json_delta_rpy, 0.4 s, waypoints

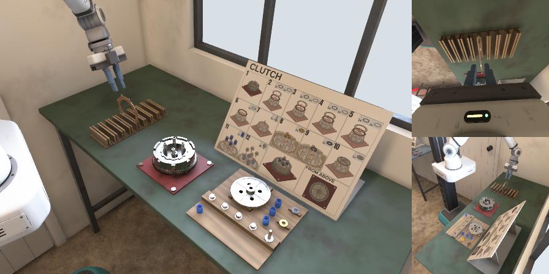R 487 286 148, 8 -38 -92, 98 20 0, 18. Camera 188 -643 672, 45 64 -62, 82 -57 1

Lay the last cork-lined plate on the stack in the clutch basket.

{"arm": {"position": {"x": 3.4, "y": -12.0, "z": -36.8}, "rotation": {"roll": 0.4, "pitch": -0.3, "yaw": 0.1}}}
